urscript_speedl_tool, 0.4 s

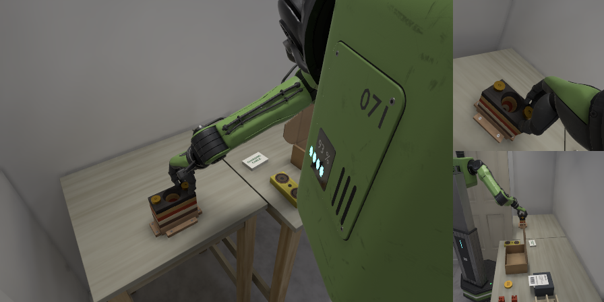R -128 562 553, -1 100 1, -69 -1 72, 35, tips 15 22 124, 24 72 125, 6 72 125, -10 41 65. Base. Camera 686, -1 62 78, 100 2 0

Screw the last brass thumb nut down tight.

speedl(in_tool([-0.006, 0.000, -0.001, -0.02, -0.02, -1.85]), a=5)
rq_move(226)
set_thumb([0.004, 0.047, -0.008])
set_index([-0.003, -0.019, -0.002])
set_middle([0.000, -0.021, -0.006])
set_ring([0.000, 0.000, -0.008])
set_base([0.000, 0.000, 0.000])
